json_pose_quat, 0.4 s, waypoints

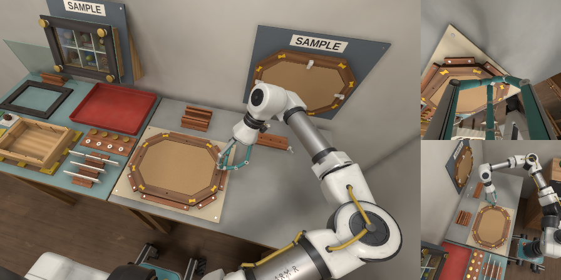R 515 -211 916, -34 27 -90, -92 -29 26, 4, tips 0 -5 196, 9 3 198, -11 3 198. Base. Camera 186 -238 1583, 53 13 -84, 25 -97 1
{"arm": {"position": [0.515, -0.211, 0.916], "rotation": [0.003, -0.772, 0.595, 0.223], "gripper": 0.004, "thumb": [0.000, -0.005, 0.196], "index": [0.009, 0.003, 0.198], "middle": [-0.011, 0.003, 0.198]}, "base": [0.000, 0.000, 0.000]}

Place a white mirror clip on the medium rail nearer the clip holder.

{"arm": {"position": [0.499, -0.187, 0.905], "rotation": [-0.118, -0.694, 0.680, 0.204], "gripper": 0.000, "thumb": [0.000, 0.000, 0.194], "index": [-0.006, -0.003, 0.191], "middle": [0.007, -0.002, 0.191]}}
